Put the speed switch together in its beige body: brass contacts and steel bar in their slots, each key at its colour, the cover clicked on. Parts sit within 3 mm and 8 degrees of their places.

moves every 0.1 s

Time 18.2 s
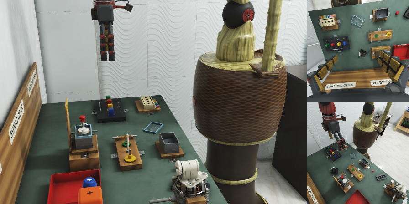C523 R461578540501600500513500401132e542453579

R501498501500500500460
R501500504500498500460
R502503509500494500460
R502508516500489500500
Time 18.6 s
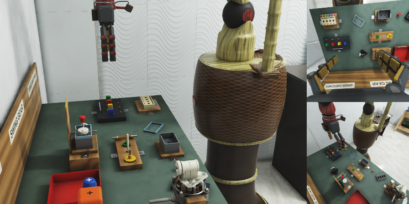C523 R461579541501600501518500402130e542453579

R503511521500485500500
R503513525500482500460
R503514526500481501460
R503515526500481501460
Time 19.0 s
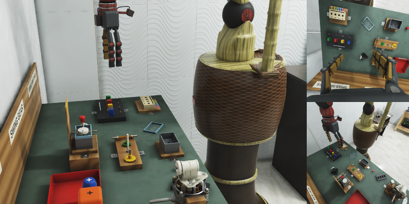C523 R462585551500600500543500410097e541454582

R503515526500481500460
R502515527500480500460
R502515527500480500460
R503515527500480500460
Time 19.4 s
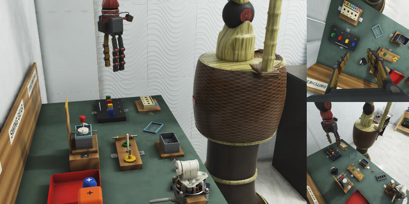C523 R463592561501600500566499425060e540455586

R503514527500480500460
R502514527501481501460
R503515527501481501466
R504515526500480501500
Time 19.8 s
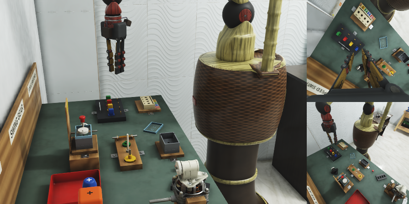C523 R463599572501600500584500446024e537456589

R503514526500480500500
R502514527500480500500
R503516527501480500500
R503516526501480501500
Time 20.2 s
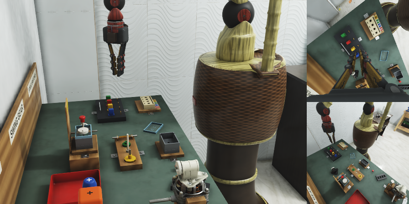C523 R464606582501600500596499472013e535458593

R503515524500480501500
R502514523500481500500
R502515521500480500500
R502515519501480500500
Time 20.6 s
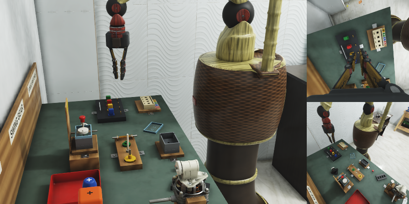C523 R465612591501600499600499500013e531461596

R502514517501480501500
R502519518500484501500
R503528520500490500500
R503531518
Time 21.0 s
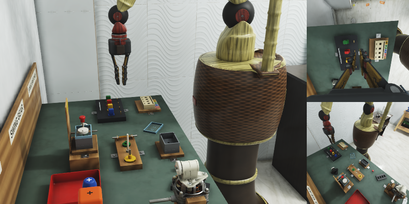C523 R466622598501600500598499519013e526465600

R501526511
R501516505
hold
hold
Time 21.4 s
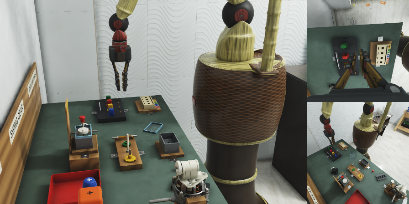C523 R466628600501600500598499519012e521469601

hold
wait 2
R501499501
hold
R502498501
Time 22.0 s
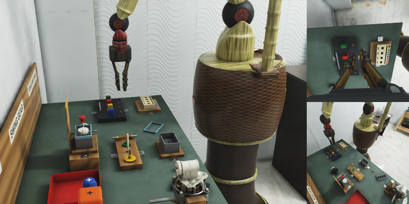C523 R466628600501600500598499519013e521469601

R502497501
hold
hold
hold
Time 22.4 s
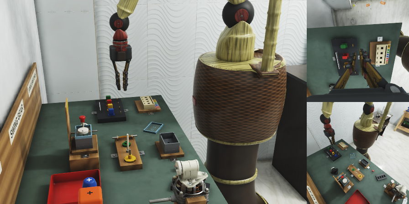C523 R466628600500600500598500519013e522469601

R492509506500499500500
R485520510
R485531510
R491532507
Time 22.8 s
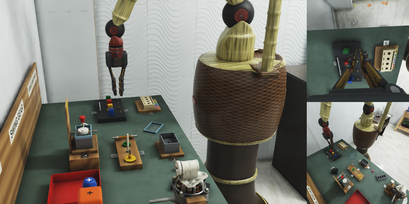C523 R461637603501600500598499520013e515475603

R498523503
R501511501
R502502500
hold
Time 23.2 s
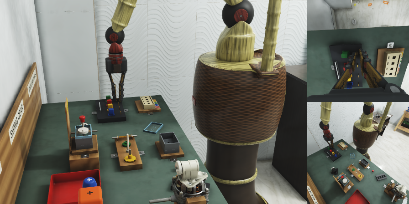C523 R461642604501600500598499520012e511480603

hold
hold
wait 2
R500498500
hold
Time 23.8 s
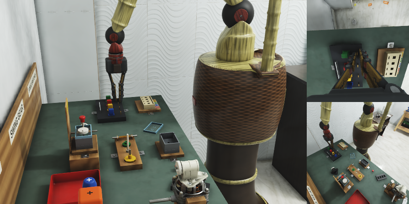C523 R460642604500600500598500520013e511480603

hold
R501498500
hold
hold
R501499500500500500488
R500499499
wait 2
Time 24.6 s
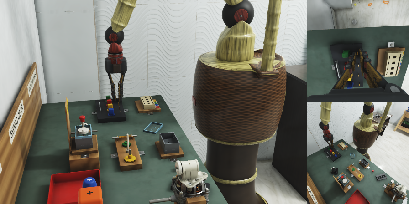C523 R460642603501600500598499520012e511480603

hold
hold
hold
hold
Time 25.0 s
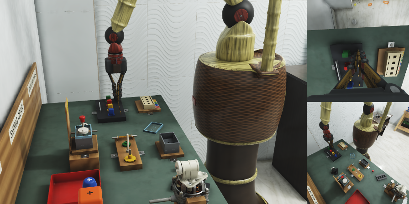C523 R460642603501600500598499520001e511480603

hold
R501493501
R502486501
R506478501
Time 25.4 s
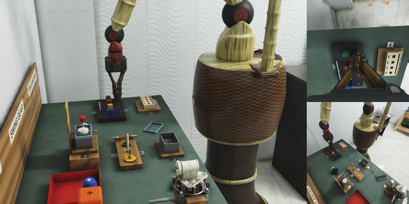C523 R460640604500600500598500520000e512479603

R514476501
R529479501
R543486502
R551493502500500500500
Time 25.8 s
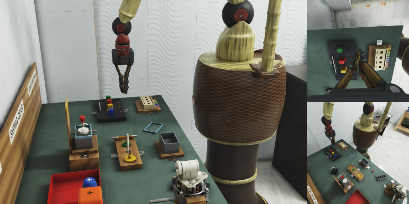C523 R470632604500600500598500520000e521470603

R550498502
R541502502
R529505502
R516506501
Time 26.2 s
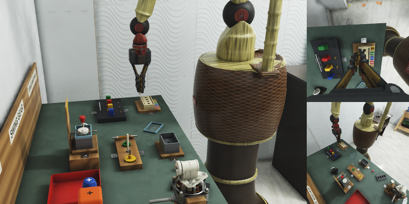C523 R487633604500600500598500520000e528467603

R506506501
hold
hold
hold
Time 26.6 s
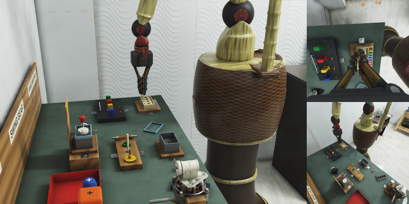C523 R488635605500600500598500520000e527468603

hold
R501499500
hold
hold
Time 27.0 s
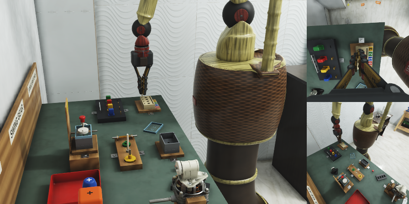C523 R489635604500600500598500520000e527468603

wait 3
R500499499
R500500499
R500502500
R501503500
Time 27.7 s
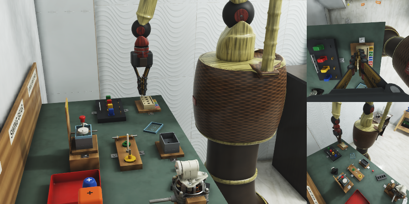C523 R488635604500600500598500520000e527468603

R501504500
R501504500
R501504501
R501504501
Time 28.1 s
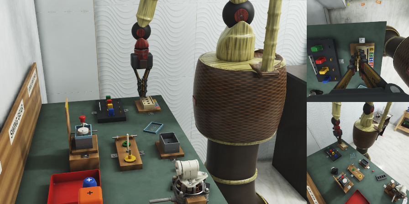C523 R488638604500600500598500520000e525470603

R501504501
R501503500
hold
hold
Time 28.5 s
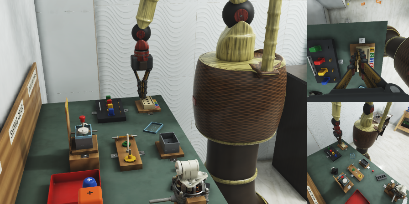C523 R488639604500600500598500520000e524471603

hold
R501499500500500500510
R501499500500500500507
hold
hold
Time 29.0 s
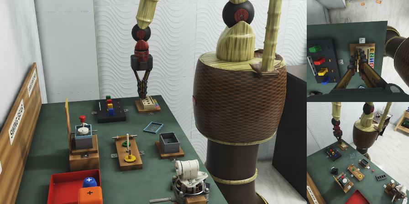C523 R488639604500600500598500520002e524471603

hold
hold
hold
hold
R501493501
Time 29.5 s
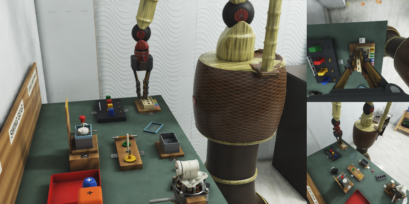C523 R488639604500600500598500520013e524471603

R499488500
R492485496
R482487490
R467492483
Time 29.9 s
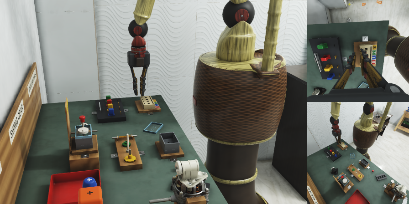C523 R483634601500600500598500520013e526469602

R457497478
R452501476
R456504478
R471512485499500501500
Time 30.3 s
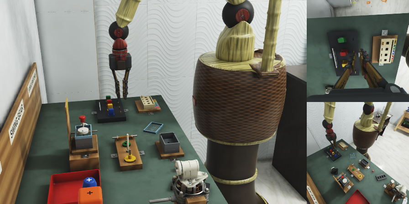C523 R465636592501600501598499520013e517474597

R488519493
R498518499
R500510501
hold
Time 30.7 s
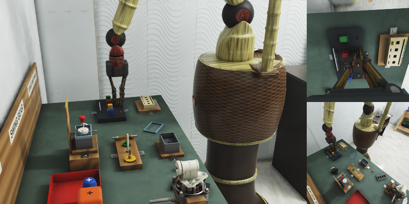C523 R463642591500600500598500520013e512480595

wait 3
R501499501
hold
R502499501
hold
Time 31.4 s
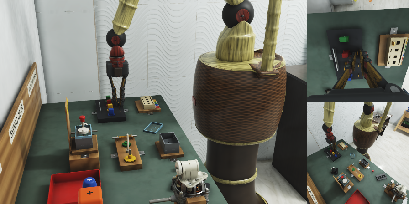C523 R463642591500600500598500520013e512480595

R501499501
hold
hold
R501498501500500500487
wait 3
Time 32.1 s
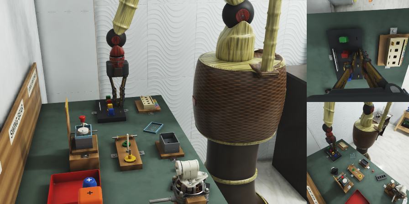C523 R463642591500600500598500520013e512480596

hold
hold
hold
hold
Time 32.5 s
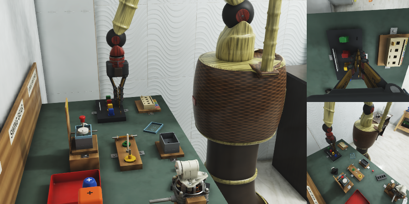C523 R463642591500600500598500520001e512480596

hold
hold
hold
hold
R502493501
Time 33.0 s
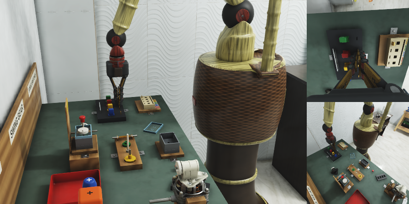C523 R463642591500600500598500520000e512480596

R503486501
R507479502
R514476504
R526480508
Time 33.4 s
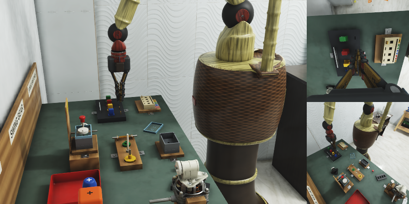C523 R465636592500600500598500520000e517474596

R539486512
R547494514
R546498513
R539502511
